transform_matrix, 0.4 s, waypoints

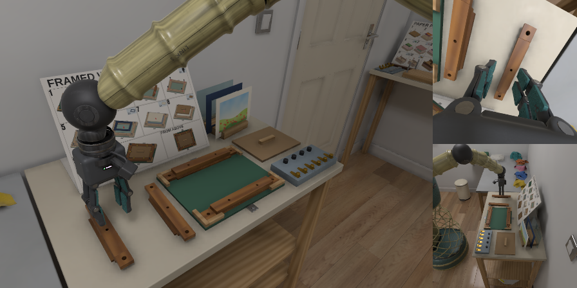R 756 185 877, 0 0 -100, -4 100 0, 45. Camera 289 323 1316, 63 -58 -52, -65 -76 5
matrix: -0.999 -0.043 -0.005 0.756 -0.043 0.999 -0.004 0.185 0.005 -0.003 -1.000 0.877; gripper: 0.045

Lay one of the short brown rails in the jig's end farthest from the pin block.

matrix: -0.999 0.034 -0.004 0.752 0.034 0.999 0.003 0.202 0.004 0.003 -1.000 0.862
